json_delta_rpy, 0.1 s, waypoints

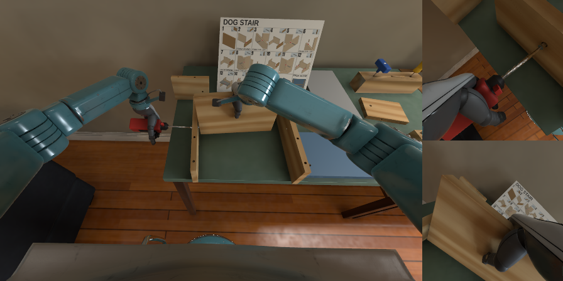R 544 -74 946, 6 1 -100, 100 0 6, 11, tips 11 23 123, 21 48 125, 5 49 125. L 489 219 835, -75 -7 -66, -66 -4 75, 0, tips 18 -24 125, 20 -39 107, 6 -31 87. Base. Camera 133 1 1367, 56 1 -83, 2 -100 0

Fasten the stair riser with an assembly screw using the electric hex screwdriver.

{"right": {"position": {"x": -4.0, "y": 1.9, "z": -4.0}, "rotation": {"roll": 0.3, "pitch": 0.7, "yaw": 0.6}, "grip": 0.00, "thumb": {"thumb_x": 9.7, "thumb_y": 45.7, "thumb_z": -20.8}, "index": {"index_x": -2.6, "index_y": -28.9, "index_z": -18.0}, "middle": {"middle_x": 0.2, "middle_y": -15.4, "middle_z": -9.4}}, "left": {"position": {"x": 0.1, "y": -4.0, "z": 2.0}, "rotation": {"roll": 0.7, "pitch": -0.3, "yaw": -1.3}, "thumb": {"thumb_x": 4.5, "thumb_y": -20.3, "thumb_z": -2.8}, "index": {"index_x": -0.2, "index_y": 5.9, "index_z": -4.1}, "middle": {"middle_x": 0.6, "middle_y": 7.0, "middle_z": -15.1}}, "base": {"forward": 0.4, "left": 0.0, "turn_left": 0.0}}
